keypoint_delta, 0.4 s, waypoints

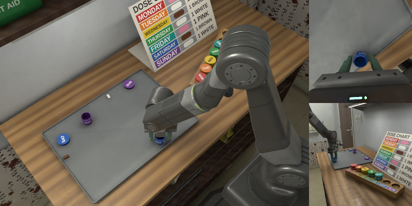R 6 983 552, 0 100 0, 100 0 2, 53. Base. Camera 1856, -1 81 58, 100 2 0

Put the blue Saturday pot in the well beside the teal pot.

R501499500539501501459501499 B500500500
